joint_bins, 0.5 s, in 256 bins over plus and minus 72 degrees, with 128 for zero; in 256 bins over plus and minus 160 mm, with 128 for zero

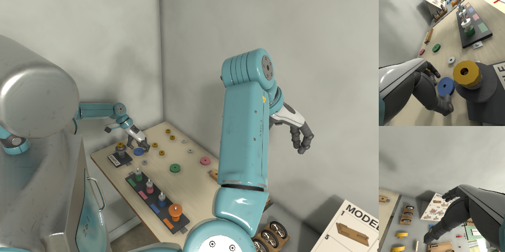R joints 102 6 -55 75 51 -108 53, 552 -30 1295, 0 0 -100, 100 0 0, 96, tips 15 -12 123, 21 106 124, 4 106 125. L joints -31 54 26 73 106 -57 -82, 256 579 812, 0 0 -100, -85 53 0, 35, tips 15 -13 111, 15 -81 112, 6 -43 74. Torso joints 372. Base. Camera 261 -415 1670, 19 79 -59, 98 -22 3

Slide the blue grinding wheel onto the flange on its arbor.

128 128 128 128 128 128 128 255 128 128 128 128 128 128 128 128 128 133 127 124 123 128 128 125 92 128 128 128 128 128 128 128 128 128 128 128 128 128
